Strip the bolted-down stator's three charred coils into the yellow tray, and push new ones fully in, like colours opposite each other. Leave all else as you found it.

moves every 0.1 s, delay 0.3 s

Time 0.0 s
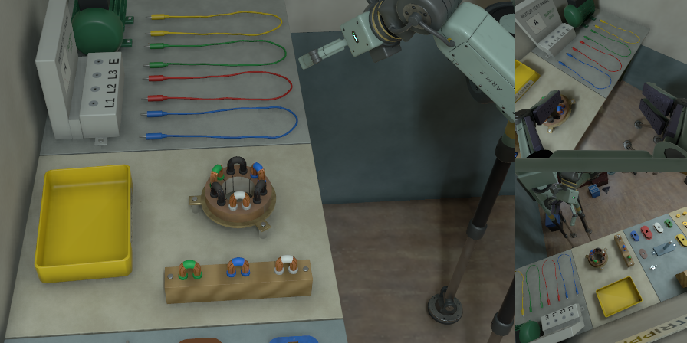C545 R532675500458572555580501560120e626682437

hold
B503503500
B511511500
B521521500
B527527500
B528527500
B521521500
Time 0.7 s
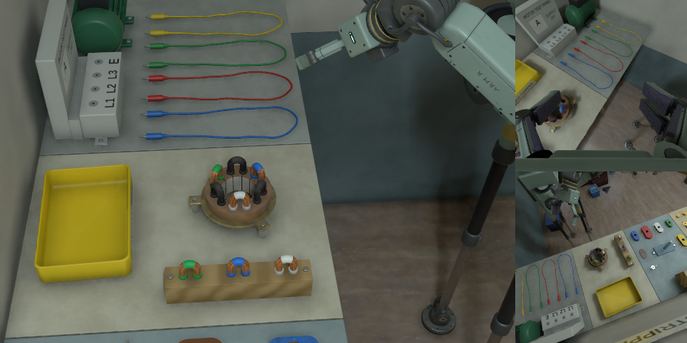C545 R530674498458572555580501560120e625682435

B510510500
hold
hold
hold
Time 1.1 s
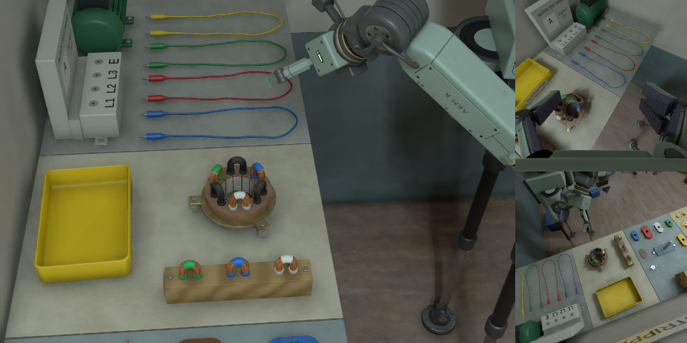C545 R518675488458572555580500560120e613682426

hold
hold
hold
Re497503499
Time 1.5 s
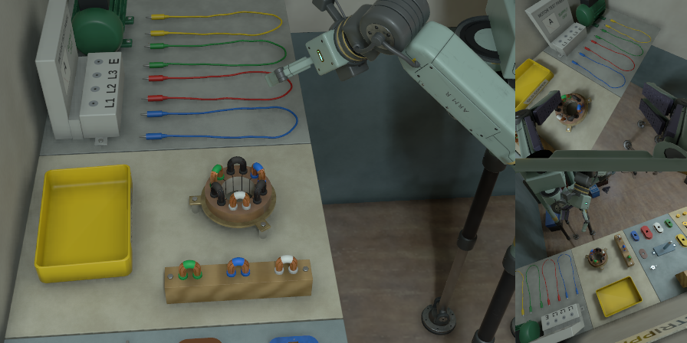C545 R519675489458572555580501560120e613682425

Re490511496
Re484518494
R499501499498501501460e483516495
R498504497493502503460e488507498
R496507494487503506460
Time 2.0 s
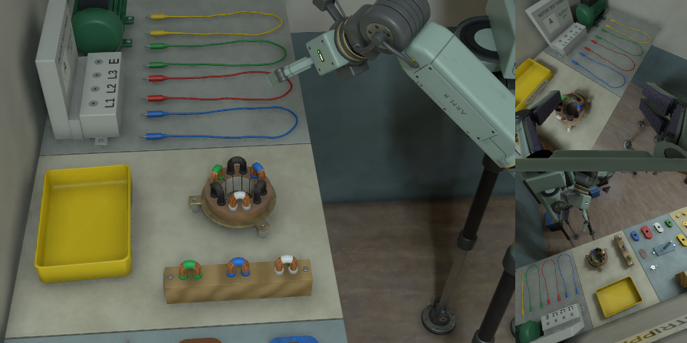C545 R519675489458572555580501560120e611684425

R494510492480505510500
R492512490473506511500
R492512491468506510500
R492512491466505507460
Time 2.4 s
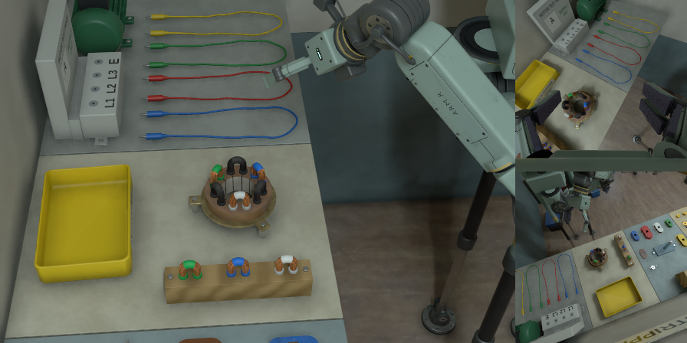C545 R518677487455576547582513556120e606687423

R492511492466505504460
R492512493465505500460e486466510
R491512493466506495460
R490512492468507490460e467470513
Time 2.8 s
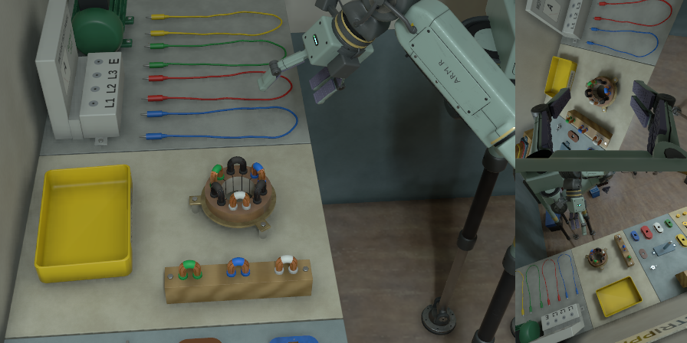C545 R514682483447584515582545536093e606680425

R489513491470509486462e452487509
R487515490472511484500e444499508
R485518488474514482500e455497509
R485519487476516481500e465497509
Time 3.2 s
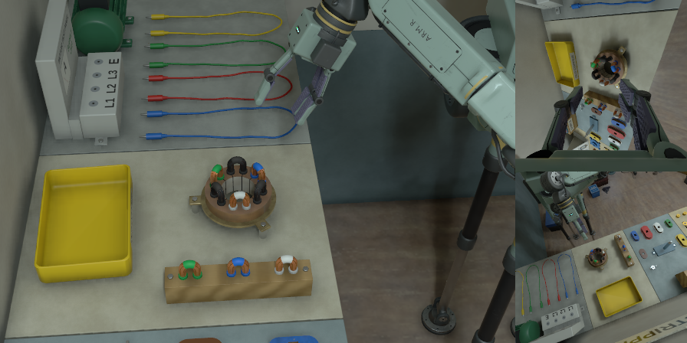C545 R511687480455586479588547504056e598666430

R486518487479517482500e474497509
R487516489483515485500
R491512492488511489500
R494508495492508493500
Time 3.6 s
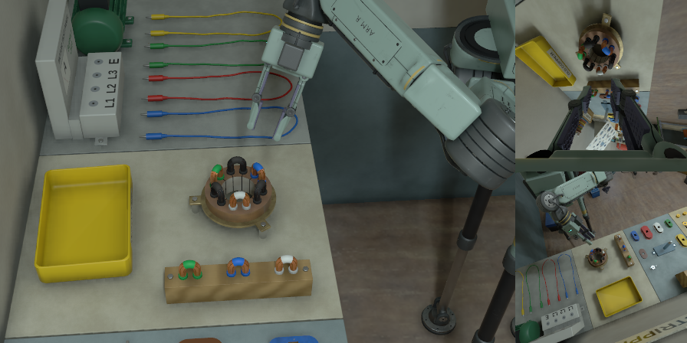C545 R504694475469584455594519471032e579665434

R497504497
hold
hold
R503509499
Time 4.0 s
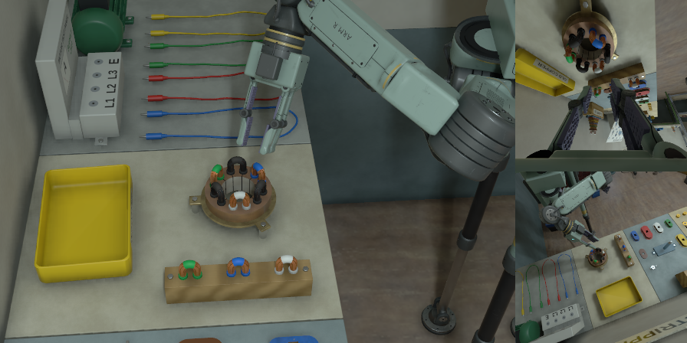C545 R501699472474580446590499456032e574663436

R506519497
R507527496
R507532496e509505495
R504532498e509497499
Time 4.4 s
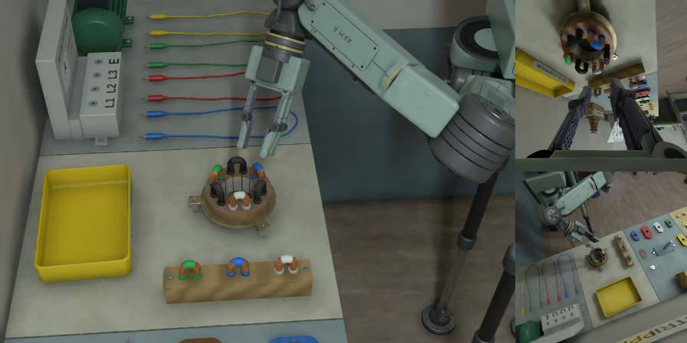C545 R501701471474580446590500456032e574664436

R502530499e504499499
R501526500
R500521500
R500511500
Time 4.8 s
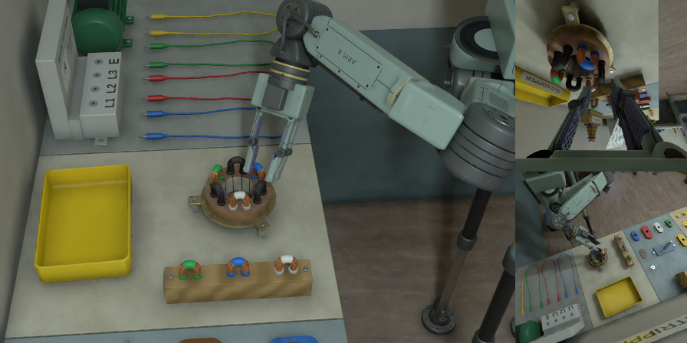C545 R504714470474580446590500456032e577666434

hold
hold
hold
R500500500500500500468
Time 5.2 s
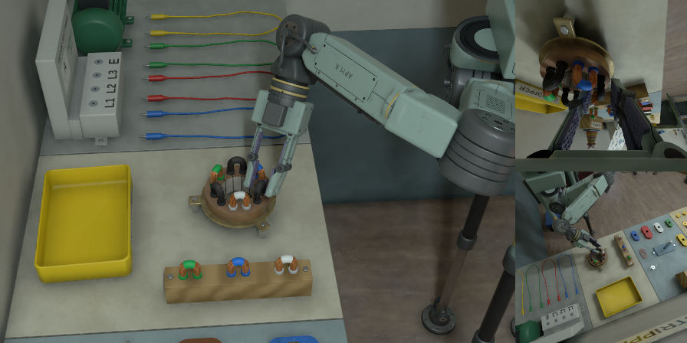C545 R504721470474580446590500456032e577668433

hold
hold
hold
hold
hold
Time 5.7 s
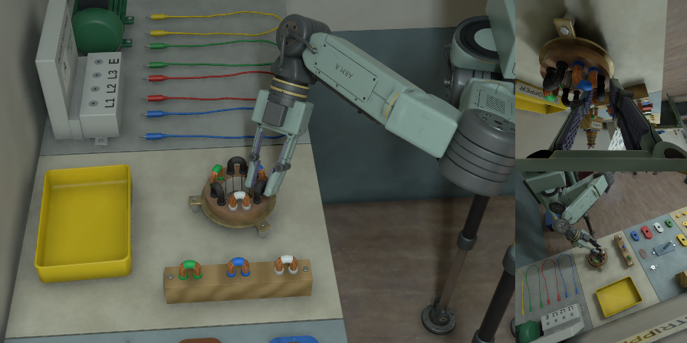C545 R504721470474580446590500456024e577668433

hold
hold
hold
hold
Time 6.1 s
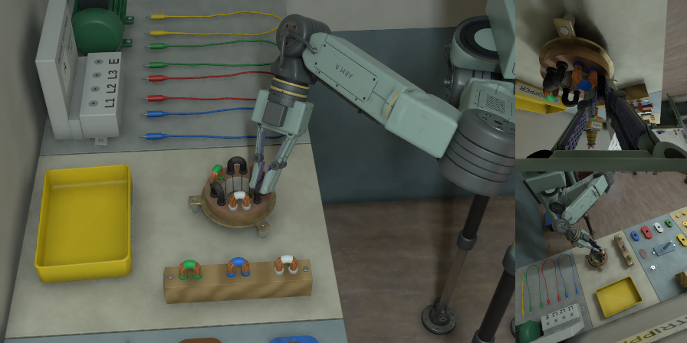C545 R504721470474580446590500456011e577668433

R500495500
R500485500
R500475500
R500470500e501497501
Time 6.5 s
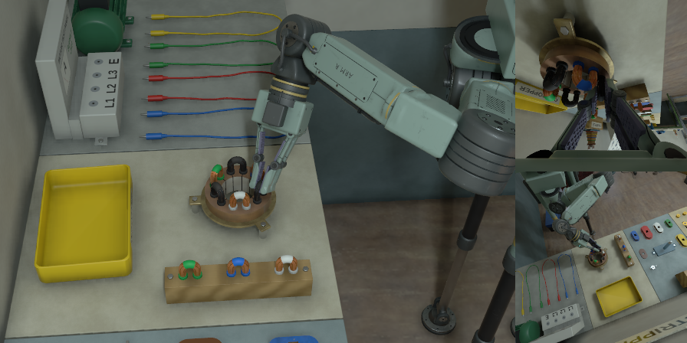C545 R504721470474580446590500456011e577668433

R499465500e498499501
R497459499e495499502
R486464495500500503500e495497503
R467477489501500508500e492501502
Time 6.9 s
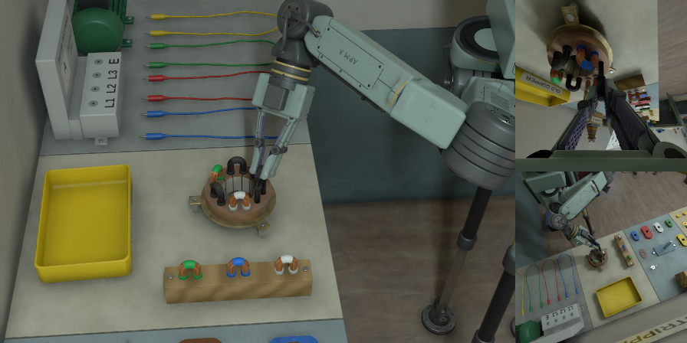C545 R504710470473580446590500456011e578666434

R452492484502500511500e489506501
R445500482503500512500e486512499
R445504481503500513500
R445505481504500513500
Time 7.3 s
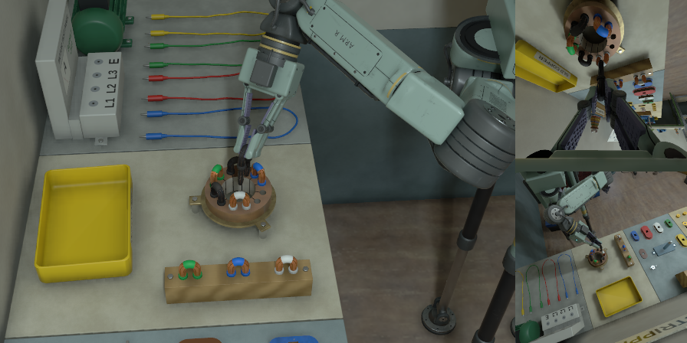C545 R495698467469579447590506456011e575665434

R443505480505500513500
R444505481505501512500
R445505481505501511500
R445505480506501511500e479521503
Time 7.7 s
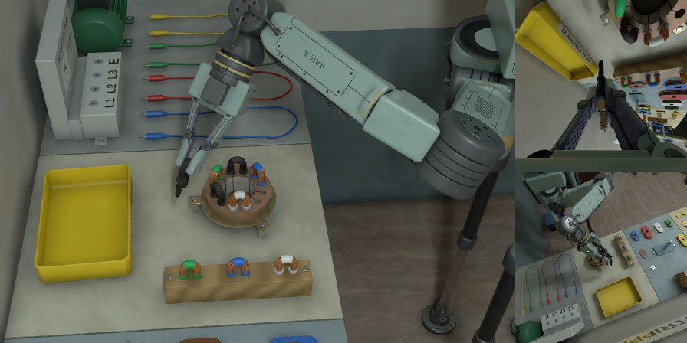C545 R472699459456576451588523458011e569671434

R447505481506500510500e479521504
R451505483505500509500e479519506
R459504486504500508500e483514506
R469503490503501506500
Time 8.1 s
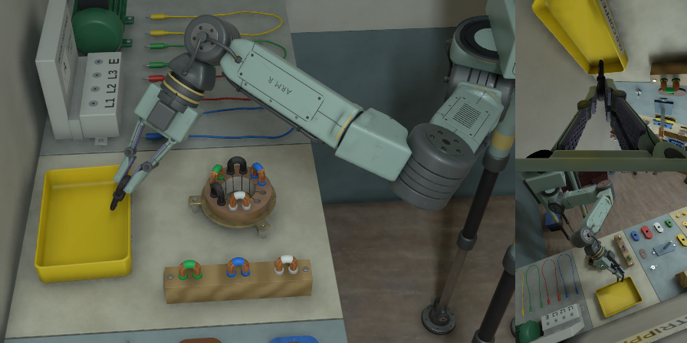C545 R449701451446573458583539460011e561678436

R481502494502501504500
R492501498
hold
hold
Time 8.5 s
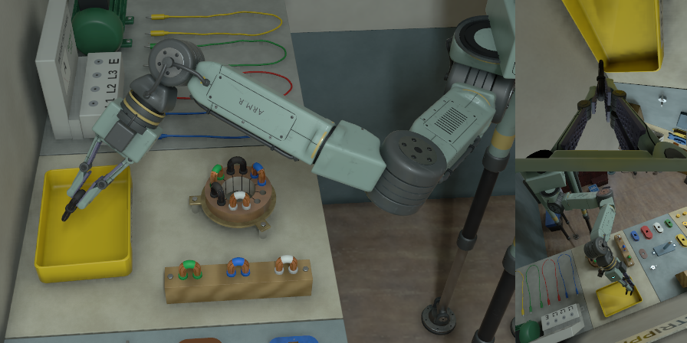C545 R435703446440570462580548463011e553683438

hold
R500509500
R500518500
R500526500
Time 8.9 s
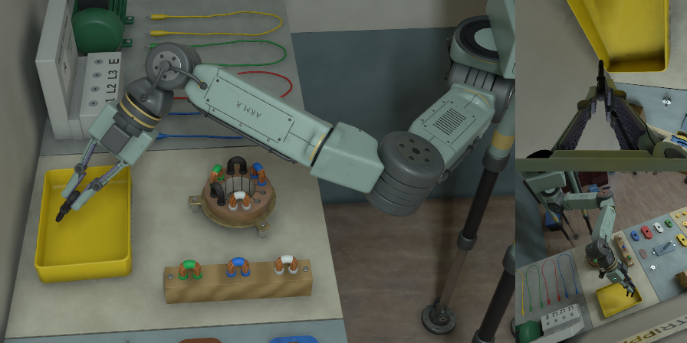C545 R433703446438569463578550463011e553684439

R500528501
R500530501
R500531500
R500525500
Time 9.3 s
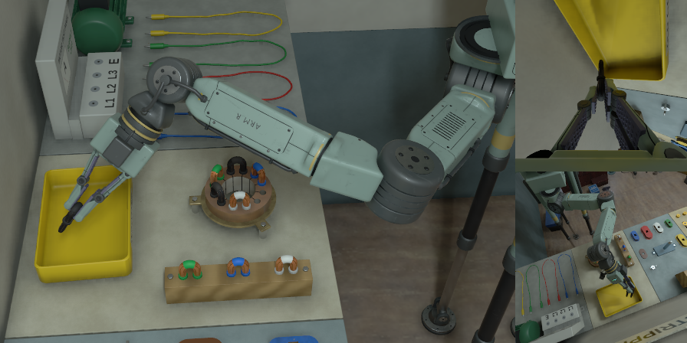C545 R433710446438569463578550463011e553687437

R500518500500500500521
R500510501
hold
hold
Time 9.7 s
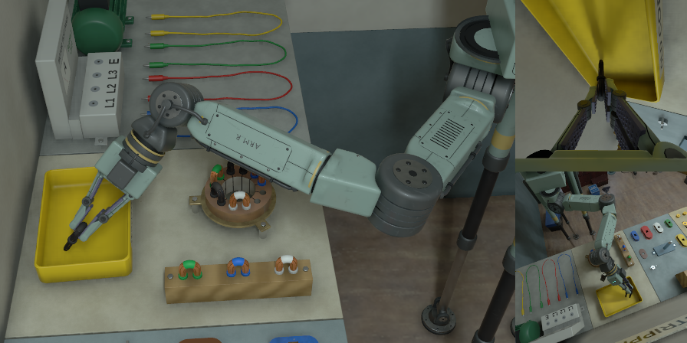C545 R433722446438569463578550463011e554693436

hold
hold
hold
hold
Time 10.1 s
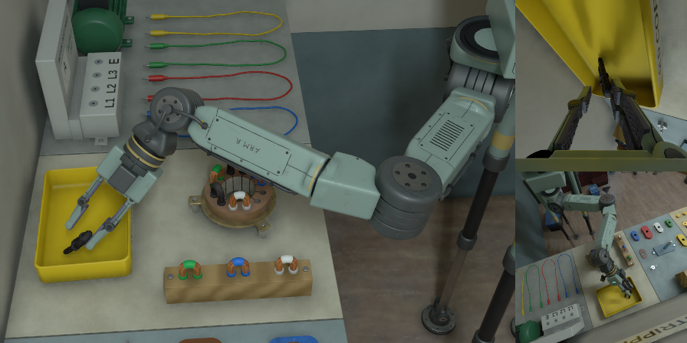C545 R433724446438569463578549463032e554694436

hold
hold
hold
hold
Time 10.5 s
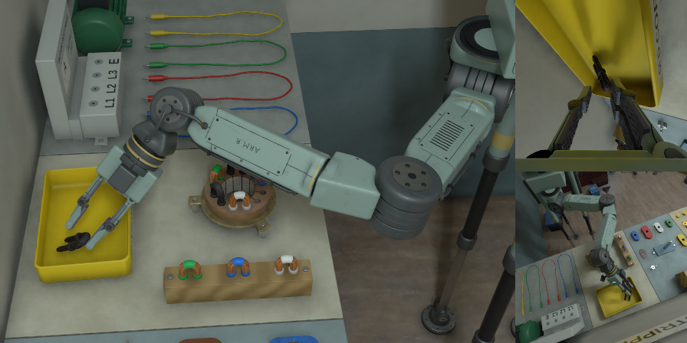C545 R433724446438569463578549463032e554694436

hold
hold
R501498500
R505490502
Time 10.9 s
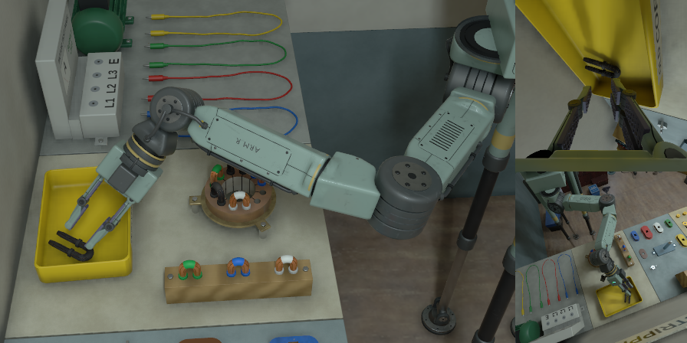C545 R433724446438569463578549463032e554694436

R509479505
R515467509502498501500
R521461513505496502500e510486497
R528468518512490506500
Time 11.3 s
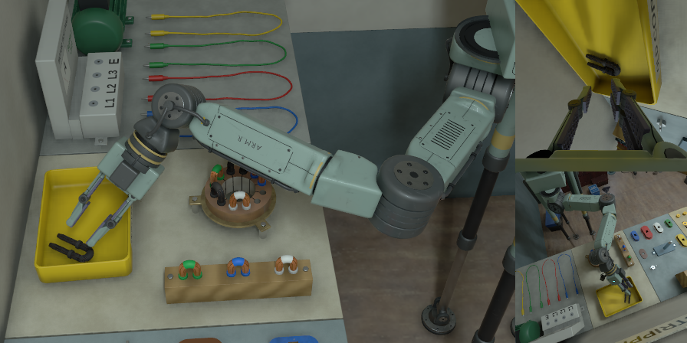C545 R434721447438569463578549463032e554693436

R534478521520483509500
R535490521525479510500
R536495521528477510500
R536498522529476510500
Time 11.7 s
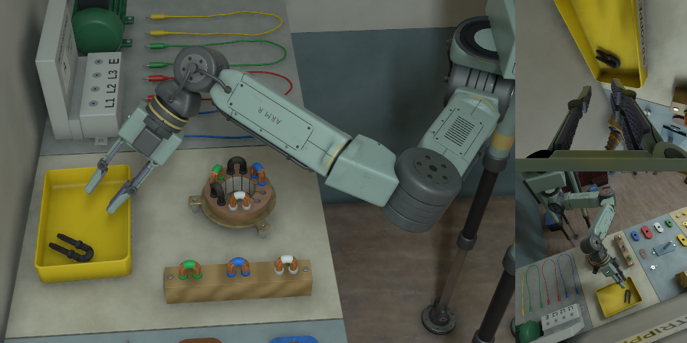C545 R444707453438570465578558476032e559688434

R534499521529477509500
R535499521529476508500
R535499521529476507500e508522495
R535499521529475506500e505521497
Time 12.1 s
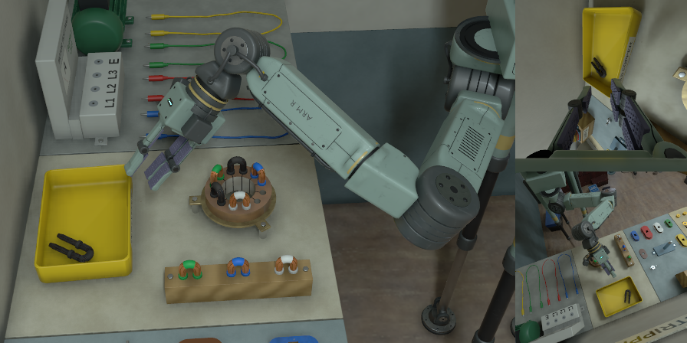C545 R459705462437573472568569526032e565693430

R535499522530475505500
R534499521529475504500
R534498521528475503500
R534498521528475502500
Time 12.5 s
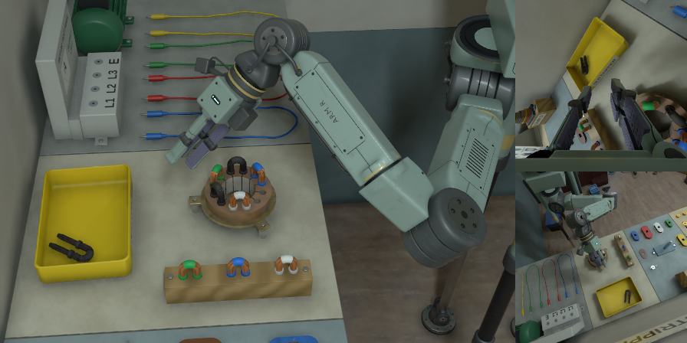C545 R473704470437576481544554571032e569702428

R534501521528475501500
R528511518523479500500
R520523513517485499500
R510532507510492499500e543480486
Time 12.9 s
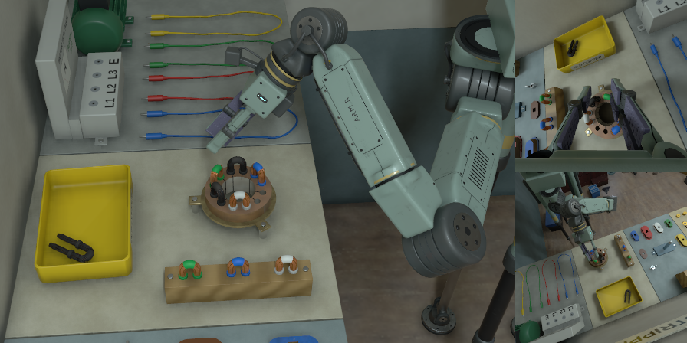C545 R486703478438578489516526595032e570708428

R504534503e549469484
R502530499
R500524501
R500515500
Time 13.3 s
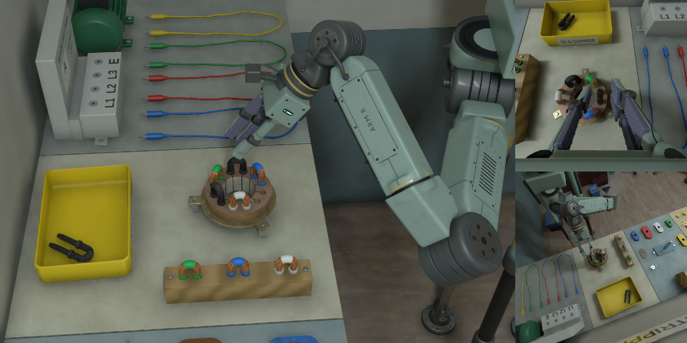C545 R495713483440580495493501600032e577711426

hold
R500500500
hold
R499500500500500500492
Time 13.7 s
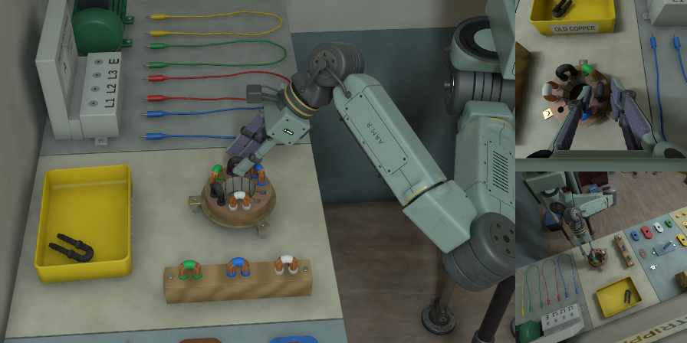C545 R495721483440580496493500600032e585710424

R499500499
R499500499500500500468
hold
hold
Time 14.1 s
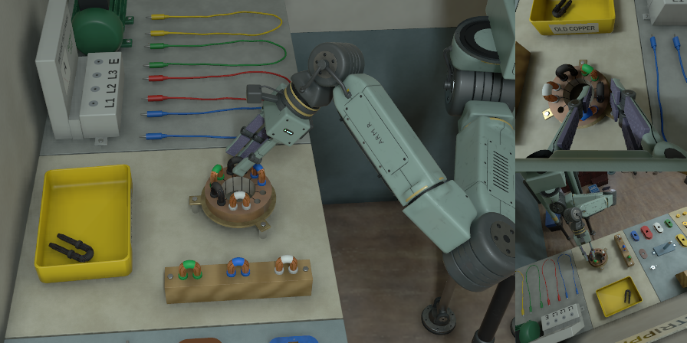C545 R495721483440580496493500600030e585710424

hold
hold
hold
R500498500
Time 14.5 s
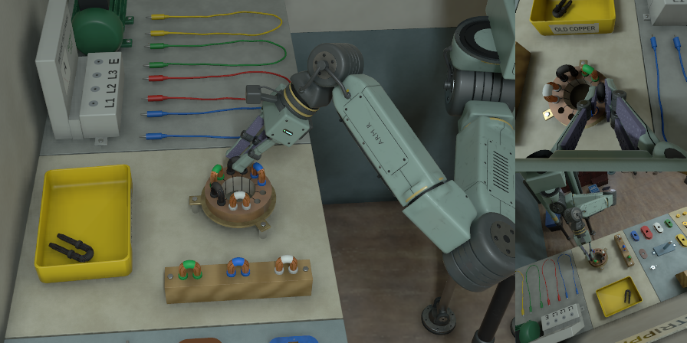C545 R495721483440580496493500600012e585710424

R500489500
R500480500
R500473500
R500468500
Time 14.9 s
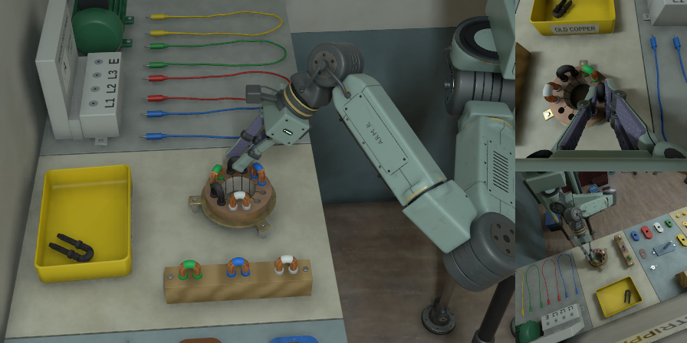C545 R495720483440580496493500600011e585710424

R498460499500499500500
R494458497501497501500
R477470490505491503500
R460487482509484504500
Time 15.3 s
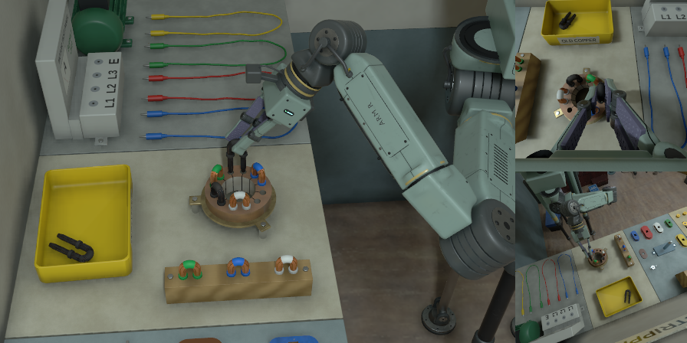C545 R495708483440580496493500600011e583703424

R450499477511480505500
R447503476511478507500
R446505476512477508500
R446506475513478508500
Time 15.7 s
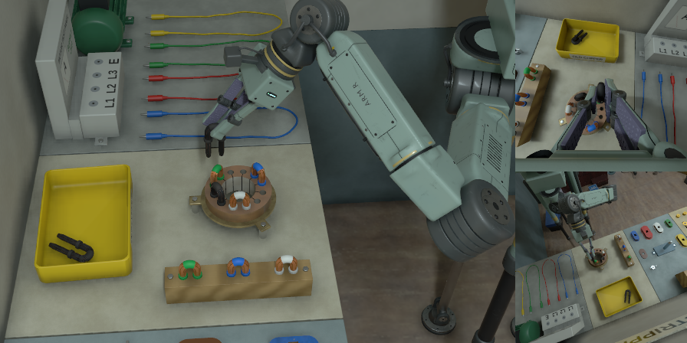C545 R486698479439579494481493598011e577695426

R447506476513478508500
R447506476513479509500
R451507479512480508500
R459507481510483508500
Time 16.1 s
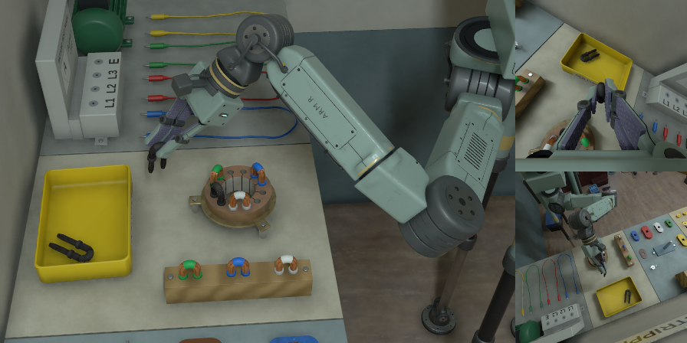C545 R461700468435575487451472583011e567696429

R470505487507487506500
R479503491505492505500
R489502496503496503500
hold
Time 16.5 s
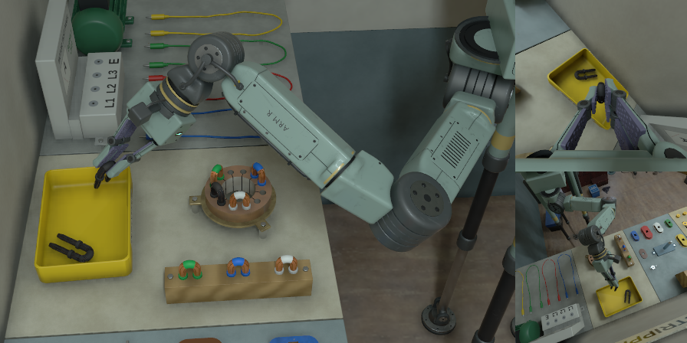C545 R444702461432571482437456564011e557699434

hold
hold
R500508500
R500518500
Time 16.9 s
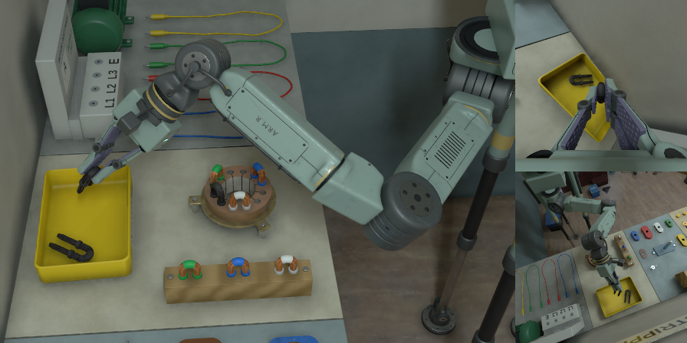C545 R439703459430569480434450556011e554701435

R500526499
R500529499
R500530500
R500530501
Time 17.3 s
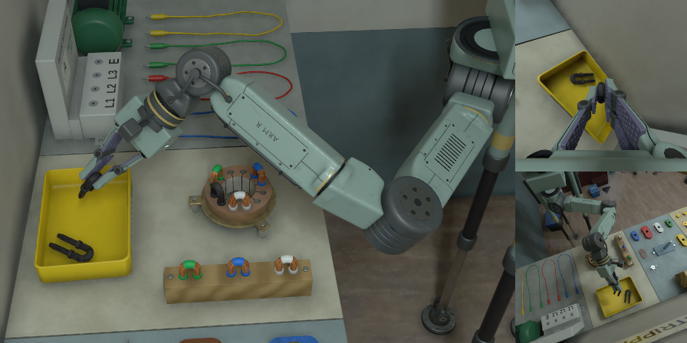C545 R439707459430569480434450556011e554703435

R500525500
R500518499500500500521
R501510499
hold
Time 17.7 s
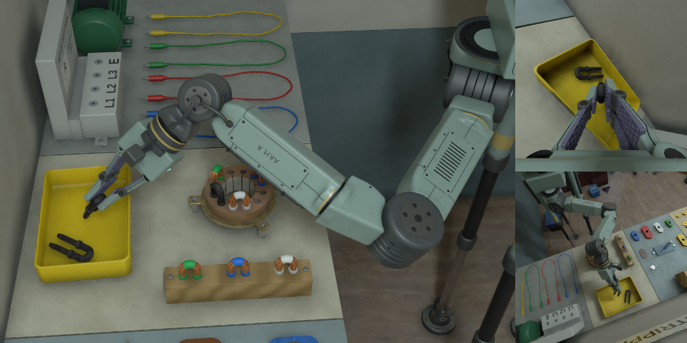C545 R439718458430569480434450556011e557710434

hold
hold
hold
hold
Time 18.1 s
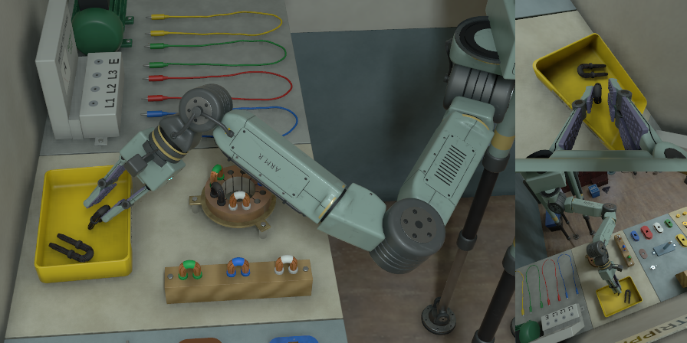C545 R439723458430569480434450556027e558713434

hold
R504491502
R509480503
R516468504501499500500
R522462506504498500500
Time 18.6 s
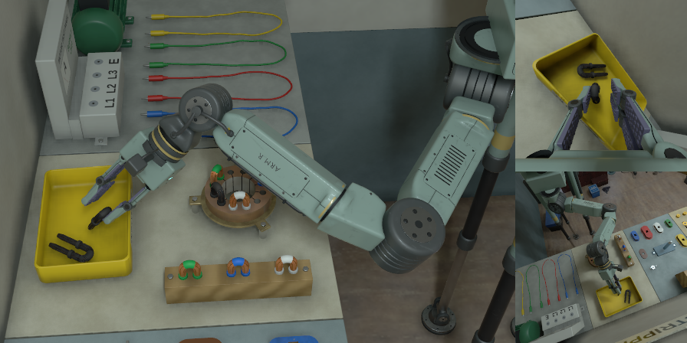C545 R439723458431569480434450556032e557713434

R528467506514495501500
R533476505524492502500
R534488503531489501500
R533495503534489498500
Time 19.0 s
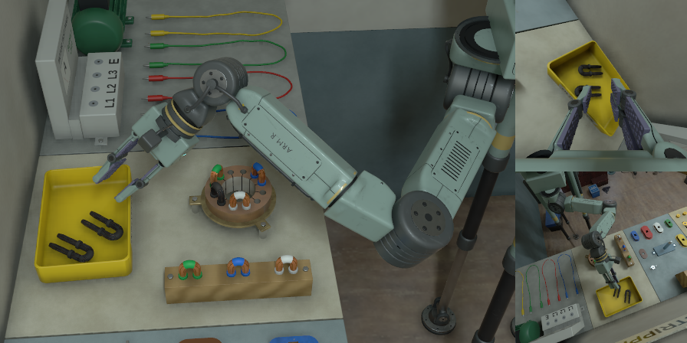C545 R446710460431570482433447553032e559708432

R531498504535489495500
R530498503535489493500
R528498503533490489500
R527499502532490486500
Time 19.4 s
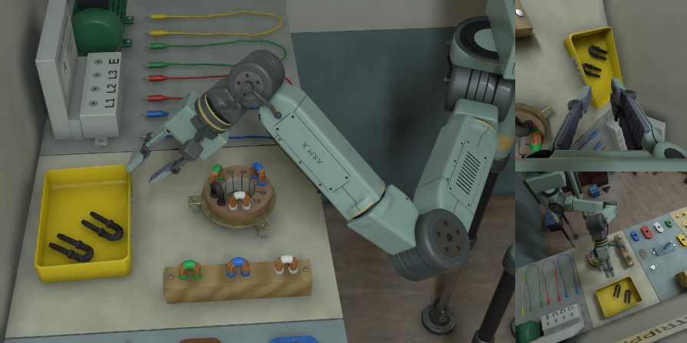C545 R460705462432573503428432515032e566714430

R527498502530489483500
R527499503529489480500e504497498
R528498504526489476500e513480492
R527500504523488475500e522468488
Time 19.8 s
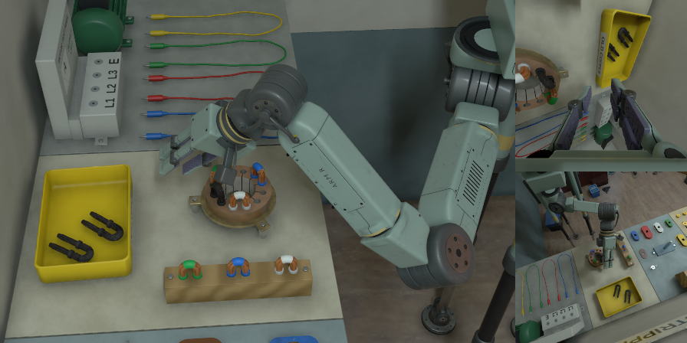C545 R472704463441576527419446475032e569720429

R523511502517489479500e523478490
R516524501511492485500e518499495
R508533501505497492500
R503533501502499497500
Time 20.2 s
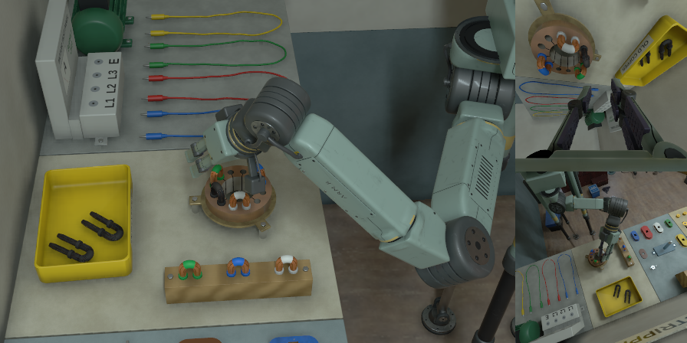C545 R483703465460579546415487449032e574714427

R500529500
R499522500
R500514500
hold
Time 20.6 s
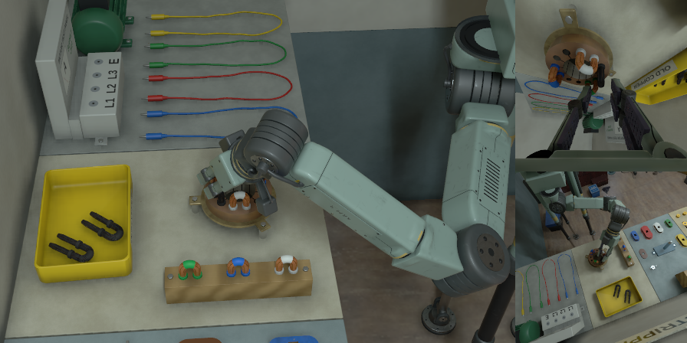C545 R486716465466579550417500444032e581718425

hold
hold
R500499500500500500468
hold
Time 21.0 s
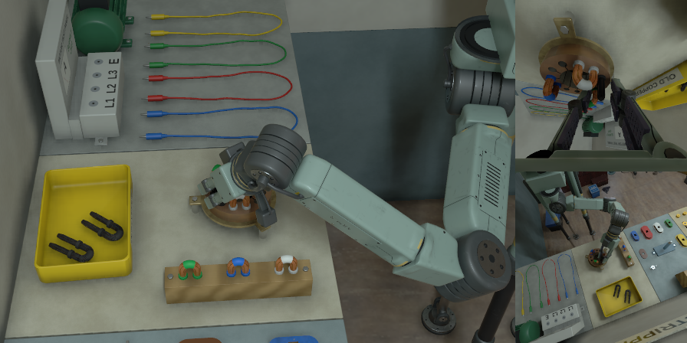C545 R486721465466580550417500444032e582722426

hold
hold
hold
hold
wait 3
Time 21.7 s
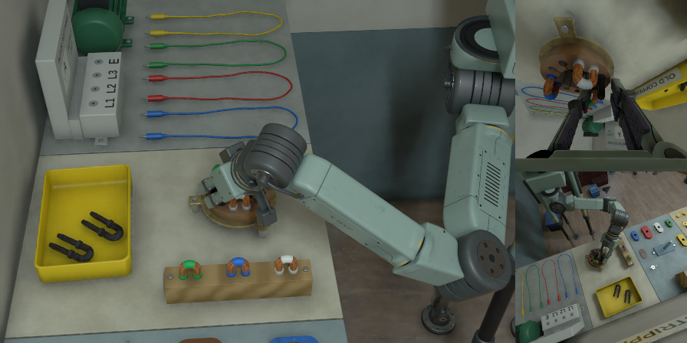C545 R486721465466580550417500444032e582721426

hold
hold
hold
hold
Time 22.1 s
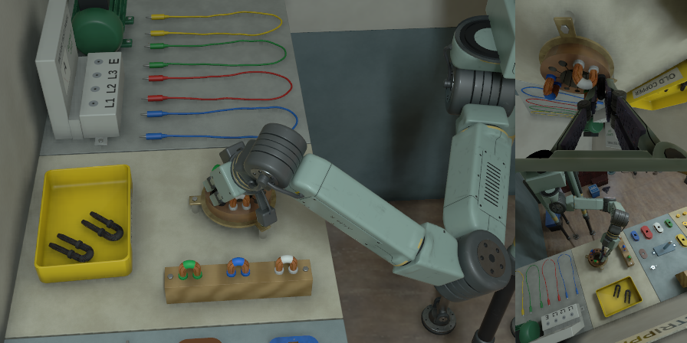C545 R486721465466580550417500444012e582721426

hold
R500495500
R500486500
R500477500
